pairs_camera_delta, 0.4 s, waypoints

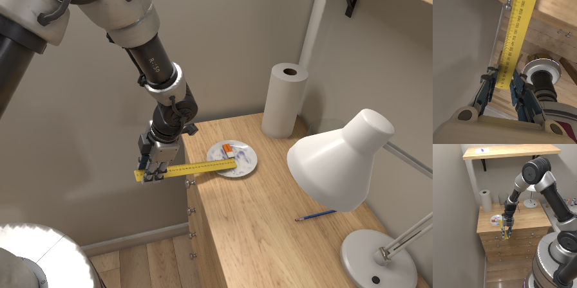R -173 70 770, -36 60 71, 36 80 -49, 33. Camera 690, 4 -72 -70

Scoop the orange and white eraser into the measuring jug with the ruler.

position x=-3 y=-3 z=+1 rotation rx=+0.4 ry=-1.2 rz=+0.3 grip=-33
